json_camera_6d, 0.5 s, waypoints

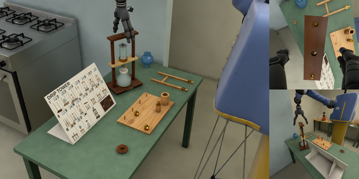R -75 -345 1806, 2 82 57, 58 46 -67, 152, tips 0 -89 178, 15 87 179, -15 87 179. Base. Camera 1136, 0 -82 -57
{"arm": {"position": [-0.075, -0.345, 1.806], "rotation": [0.812, -0.345, 0.472, 0.584, 0.457, -0.671], "gripper": 0.152, "thumb": [0.000, -0.089, 0.178], "index": [0.015, 0.087, 0.179], "middle": [-0.015, 0.087, 0.179]}, "base": [0.000, 0.000, 0.000]}

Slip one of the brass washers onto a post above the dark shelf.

{"arm": {"position": [-0.072, -0.367, 1.790], "rotation": [0.811, -0.336, 0.479, 0.585, 0.455, -0.671], "gripper": 0.135, "thumb": [0.000, -0.078, 0.176], "index": [0.015, 0.076, 0.178], "middle": [-0.015, 0.075, 0.177]}, "base": [0.000, 0.001, 0.000]}
